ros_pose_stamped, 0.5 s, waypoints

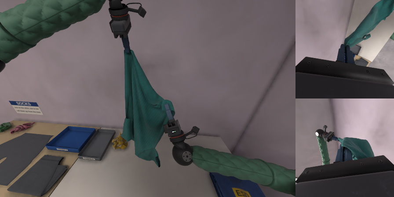R 560 -41 690, 58 34 74, 82 -25 -52, 3. L 674 160 931, 48 0 -88, -88 1 -48, 4. Base. Head 6 26. Camera 156 10 928, 89 9 -44, 10 -99 0
right_pose: {position: {x: 0.5604, y: -0.0408, z: 0.6903}, orientation: {x: -0.352, y: 0.066, z: -0.707, w: 0.609}}
right_gripper: {position: 0.0026}
left_pose: {position: {x: 0.6740, y: 0.1599, z: 0.9309}, orientation: {x: -0.683, y: 0.687, z: -0.176, w: 0.176}}
left_gripper: {position: 0.0040}
base: {forward: 0.0000, left: 0.0000, turn_left: 0.000}
head: {pan: 0.101, tilt: 0.450}

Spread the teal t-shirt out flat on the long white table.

right_pose: {position: {x: 0.5604, y: -0.0407, z: 0.6904}, orientation: {x: -0.352, y: 0.065, z: -0.708, w: 0.609}}
right_gripper: {position: 0.0002}
left_pose: {position: {x: 0.6739, y: 0.1598, z: 0.9311}, orientation: {x: -0.683, y: 0.687, z: -0.176, w: 0.175}}
left_gripper: {position: 0.0000}
base: {forward: 0.0000, left: 0.0001, turn_left: 0.000}
